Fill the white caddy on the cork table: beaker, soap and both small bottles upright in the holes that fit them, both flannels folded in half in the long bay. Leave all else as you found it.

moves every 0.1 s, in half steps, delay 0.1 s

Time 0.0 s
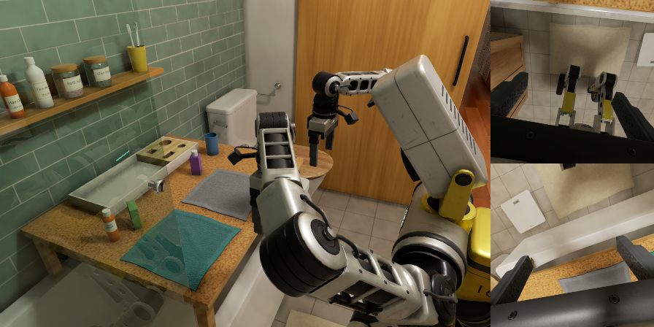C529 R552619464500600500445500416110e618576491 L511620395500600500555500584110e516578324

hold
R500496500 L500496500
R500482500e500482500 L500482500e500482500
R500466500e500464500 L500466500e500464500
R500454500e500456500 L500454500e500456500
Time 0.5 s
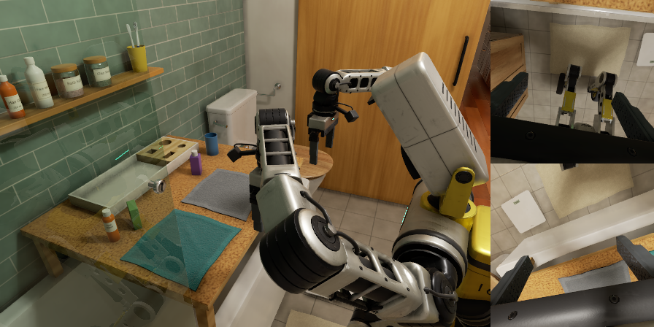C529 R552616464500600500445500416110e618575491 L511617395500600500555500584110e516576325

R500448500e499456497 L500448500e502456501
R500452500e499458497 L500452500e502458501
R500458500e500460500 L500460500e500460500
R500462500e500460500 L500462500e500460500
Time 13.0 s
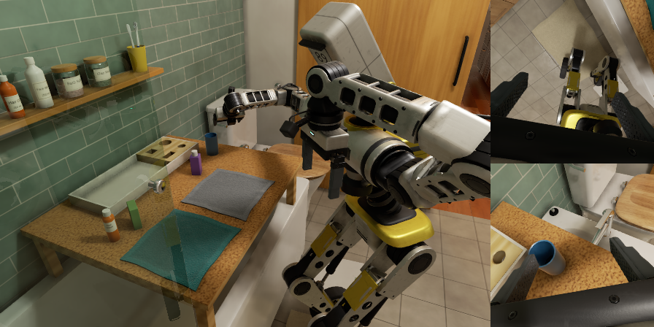C529 R472634577478564574596500528094e543609579 L537598396500600500470500596110e582557342

R502500501 L499500502 B500500522
B500500515
R502500501 B500500509
hold
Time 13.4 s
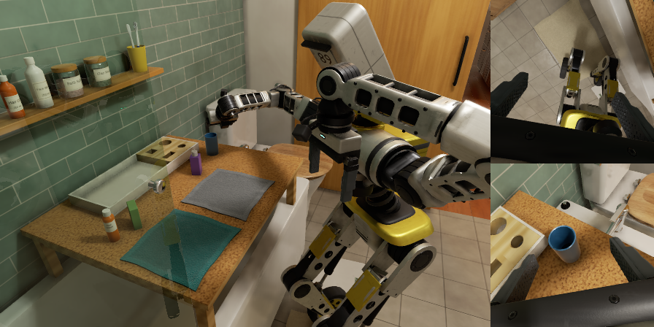C529 R466634570474564572594500534094e535609576 L541598393500600500465500594110e590557342

hold
hold
R500500500500502500500
hold
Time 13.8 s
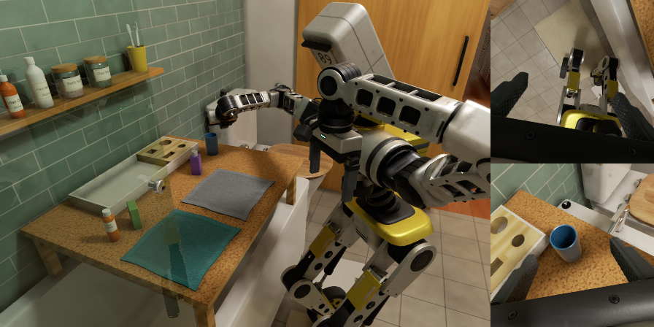C529 R465634569474564572594500534094e534609576 L541598393500600500465500593110e591557342

R500500500500500500500
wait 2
R498502503500494500500
R498506508500488500500
R496512514500478500500
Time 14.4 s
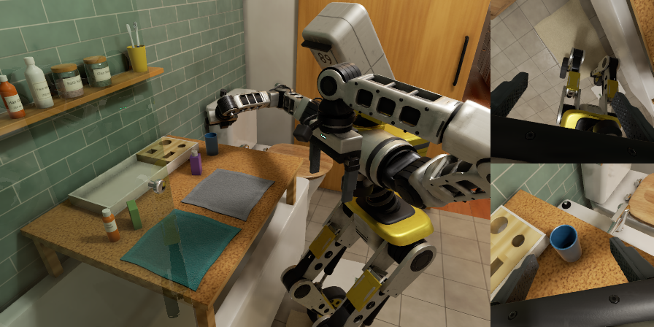C529 R465634570473564572594500535094e535609576 L541598393500600500465500593110e591557342

R492516518500466500500
R491520520500456500500
R489522519500450500500e582540502
R490522517499446502500e586538495
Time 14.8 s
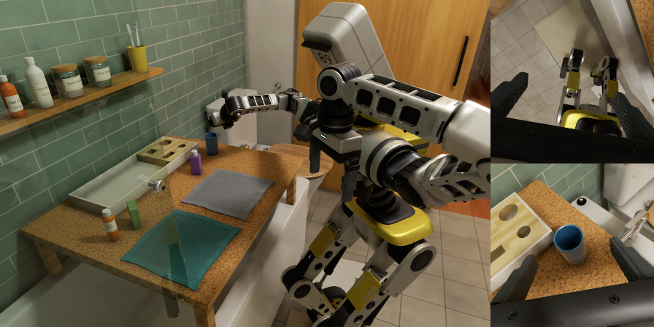C529 R464638573457565563582500557094e547615578 L541598393500600500465500593110e591557342

R491522516499446502500e587534490
R493522517502452501500e572524489
R493522517502460501500e553514489
R495520516500472500500
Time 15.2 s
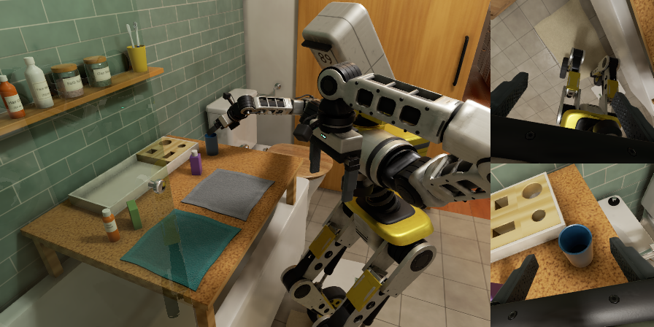C529 R462643577436564542555500583094e564622576 L541598393500600500465500594110e591557342

R497516512500484500500
R499510506500492500500
hold
hold
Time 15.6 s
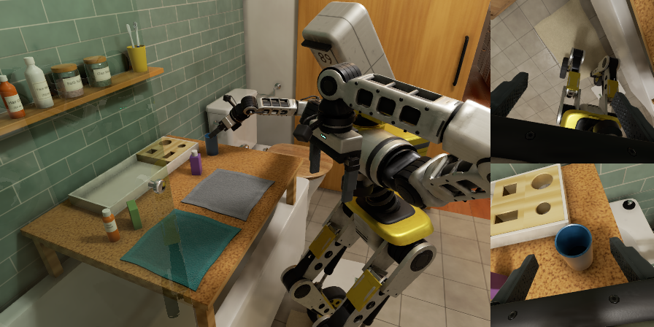C529 R461646580431564532542500591094e569623575 L541598393500600500465500593110e591557342

hold
R495506501
R488516505500500500492
R480526511
R473534514500502500484
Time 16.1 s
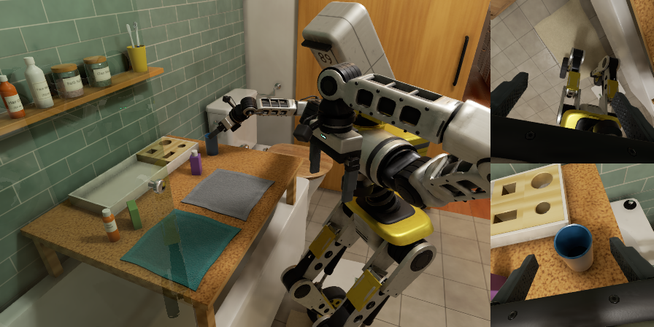C529 R460647580431564532542500591094e568622575 L541598393500600500465500593110e591557342

R471534513
R475530511500500500496
R480524507
R484516507e486504501
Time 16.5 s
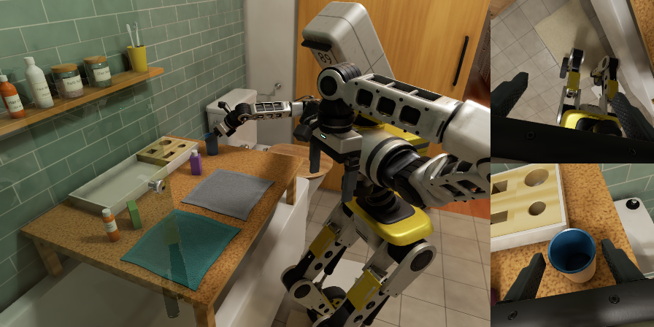C529 R454655583431564533543500590074e563622576 L541598393500600500465500593110e591557342

Re494508499
R499502502
hold
hold
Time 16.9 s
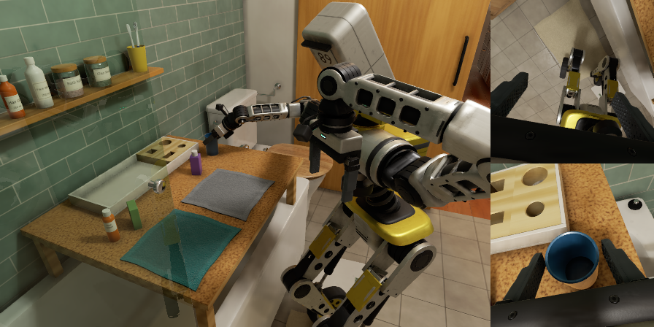C529 R452657584431564533543500590074e562623576 L541598393500600500465500593110e591557342

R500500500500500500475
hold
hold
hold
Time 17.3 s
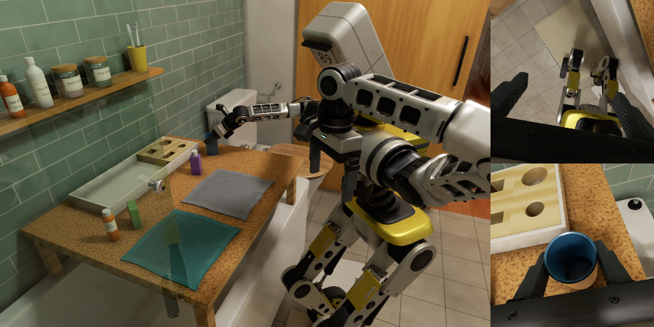C529 R452657584431564533543500590057e562623576 L541598393500600500465500593110e591557342

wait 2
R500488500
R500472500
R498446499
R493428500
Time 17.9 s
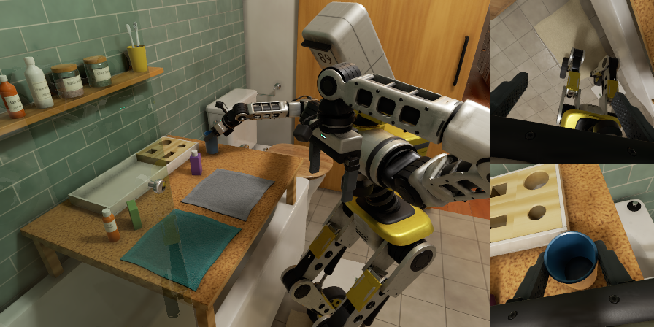C529 R452654584431564533543500590057e562622576 L541598393500600500465500593110e591557342

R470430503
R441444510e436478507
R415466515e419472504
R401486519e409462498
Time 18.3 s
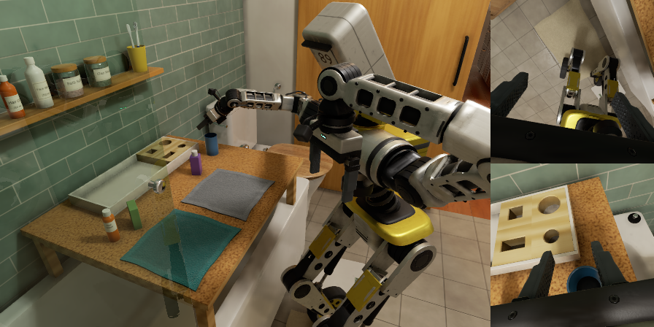C529 R443639585431565532542500591049e554618578 L541598393500600500465500593110e591557342

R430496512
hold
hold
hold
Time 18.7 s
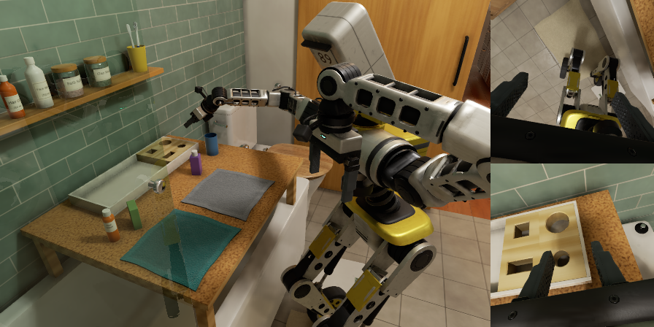C529 R432638587431565533543500590049e541612577 L541598393500600500465500594110e591557342

hold
R507500495500506500504
R518502492500512500513
R530504488500524500500
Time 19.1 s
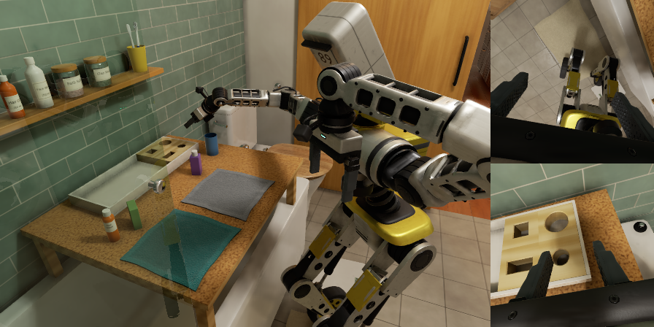C529 R433638587432564535545500589062e541612577 L541598393500600500465500593110e591557342

R538508483500534500513
R544512480500544500500
R547514479500552500512
R549516480500556500500
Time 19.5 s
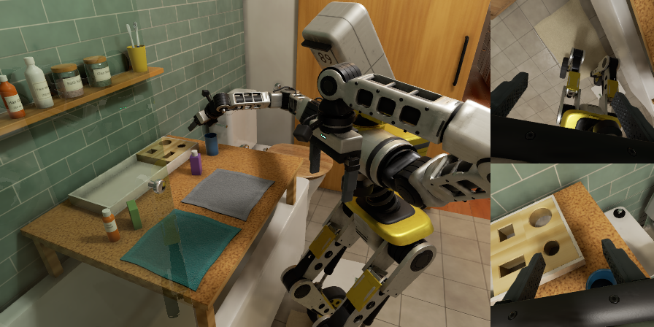C529 R442640583444564552568500573087e541612577 L541598393500600500465500593110e591557342

R549516480500554500505
R550518478500548500500
R545520478498538499500
R536518482498526499500
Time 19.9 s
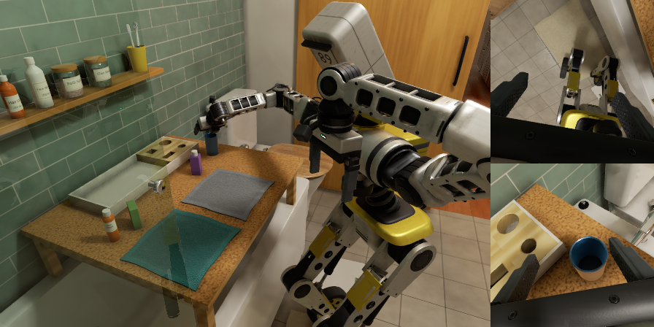C529 R452644578467564569590500543092e534608576 L541598393500600500465500593110e591557342

R526514487501514498500
R514508492501506498500
R504502498500502500500
hold
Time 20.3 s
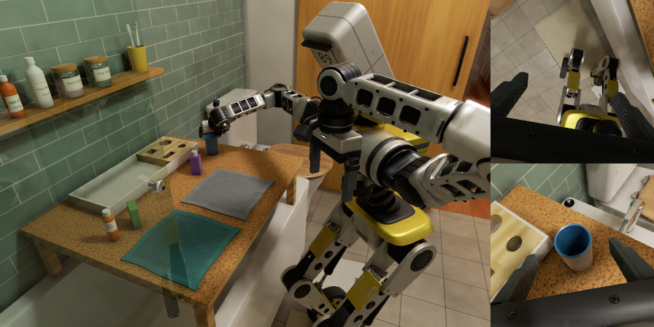C529 R457646576474564572594500534092e532607575 L541598393500600500465500593110e591557342

hold
R497506505
R496516511498500499494
R492528521
R490536529500500500493
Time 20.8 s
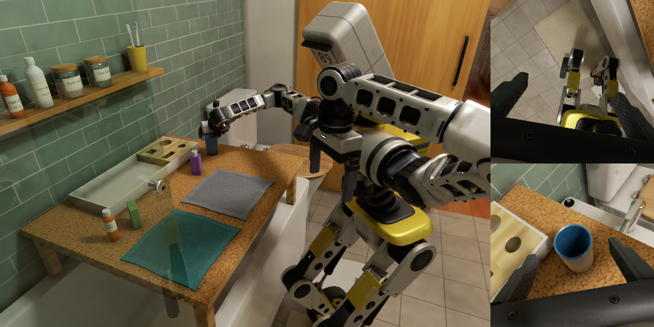C529 R456648577474564572594500534086e532607575 L541598393500600500465500593110e591557342

R489534531
R489530526500500500495
R492522518
R495516513
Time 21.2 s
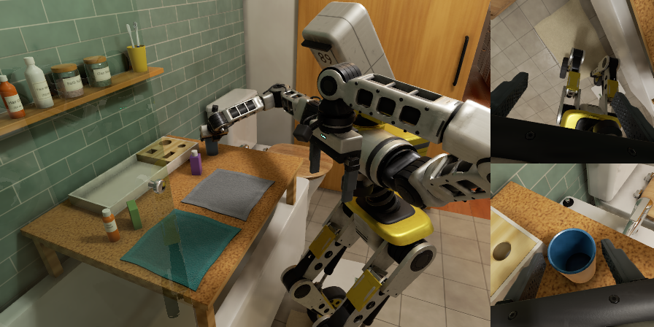C529 R454655583474564572594500534074e532607575 L541598393500600500465500593110e591557342

R498508508
hold
hold
R500500500499500502476
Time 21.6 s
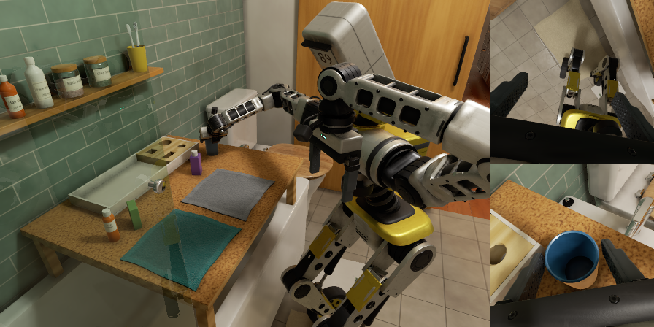C529 R453657585474564572594500534074e532607575 L541598393500600500465500593110e591557342

hold
hold
hold
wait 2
R500486500
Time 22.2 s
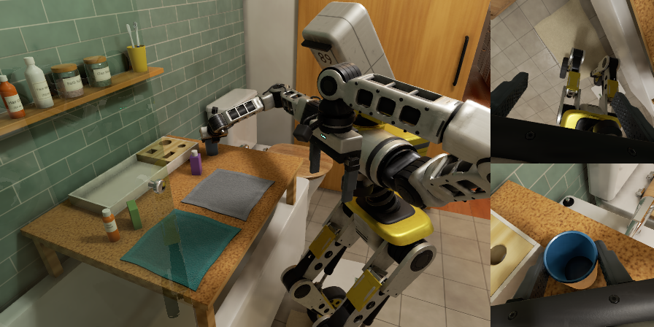C529 R453657585474564572594501534057e532607575 L541598393500600500465500593110e591557342

R500470500
R500446500
R493430500501498498500
R469430505501492498500
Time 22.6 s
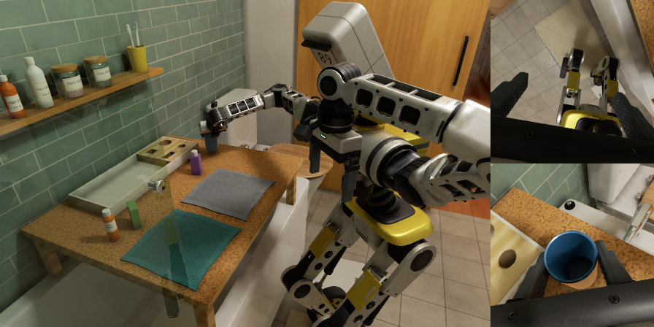C529 R453649585474565572594500534057e533607576 L541598393500600500465500593110e591557342

R440442511500482500500
R416466513500470500500
R400484516502458501500
R389496516502448501500
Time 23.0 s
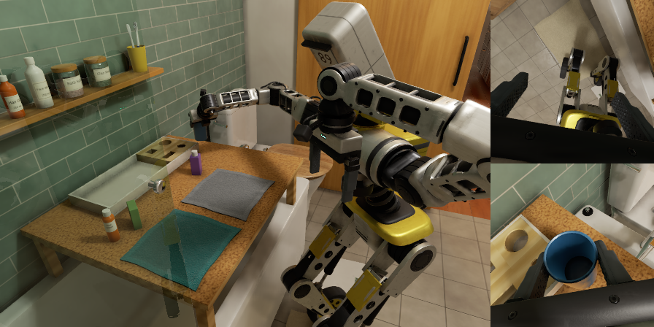C529 R442639587466565568589500546057e529605574 L541598393500600500465500593110e591557342

R385502514500442500500
R386504512500440500500
R392506511500444500500e452480474
R400508513501458503500e435476460
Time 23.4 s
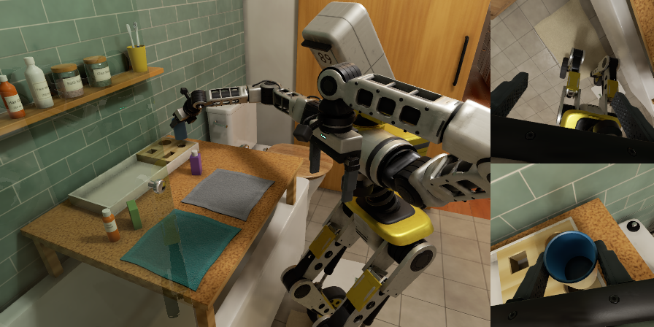C529 R417639591442566548563499577057e521602571 L541598393500600500465500593110e591557342

R410510515501474503500e422480447
R436506511501484503500
R460506505502492501500
R484504504502496501500
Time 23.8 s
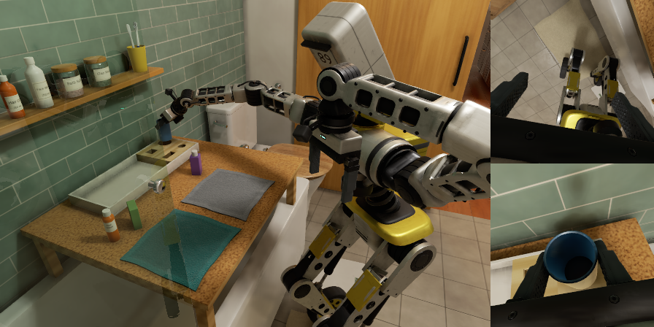C529 R398641593431565533543500590057e507598561 L541598393500600500464500593110e591557342

R495502501
hold
hold
R500508500
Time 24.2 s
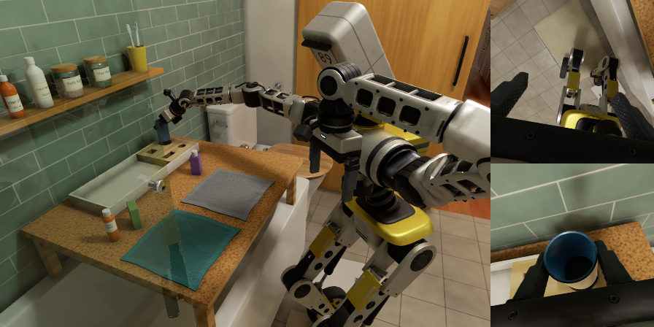C529 R396641594431564533542500591057e504599559 L541598393500600500465500593110e591557342

R500518500
R500522500
R502522501
R502522501
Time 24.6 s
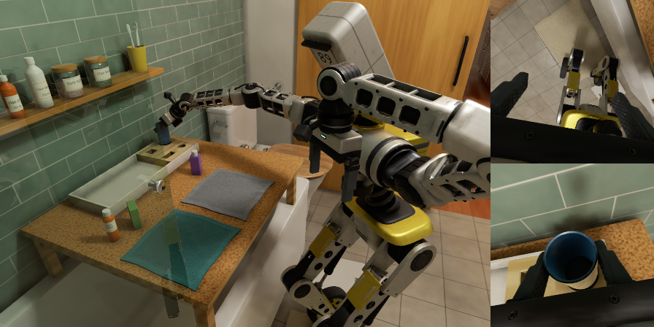C529 R396645594431564533542500591057e504600559 L541598393500600500465500593110e591557342

R500522500
R500528500
R500532500
R500530500
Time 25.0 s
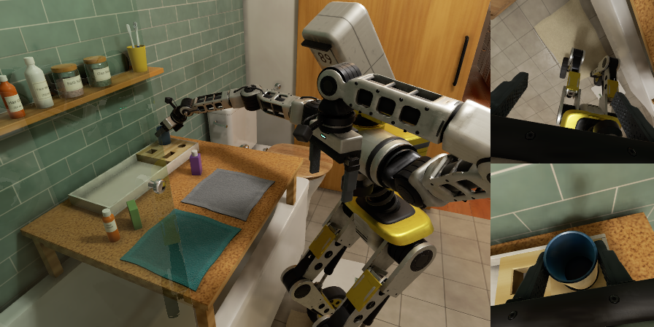C529 R396651594431564533542499591057e503602558 L541598393500600500465500593110e591557342

R500522500
R500510500
hold
hold
R501504498499500497517
